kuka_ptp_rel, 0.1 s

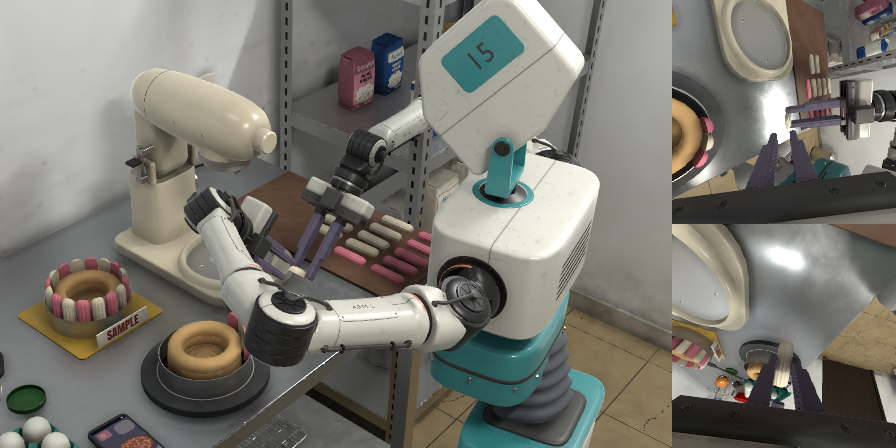R joints 95 34 -89 116 -88 49 -5, 411 66 118, 13 67 -73, -99 8 -10, 25. L joints 121 59 -113 103 -36 71 24, 410 148 177, -13 -66 -74, -14 -73 67, 20. Torso joints 349. Camera -344 1414 1204, 38 -75 -54, -88 -47 3

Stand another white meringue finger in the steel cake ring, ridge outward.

R: PTP_REL {A1 0.13, A2 -1.50, A3 0.45, A4 -0.28, A5 -1.18, A6 -0.74, A7 3.44}
R: GRIP(24.0)
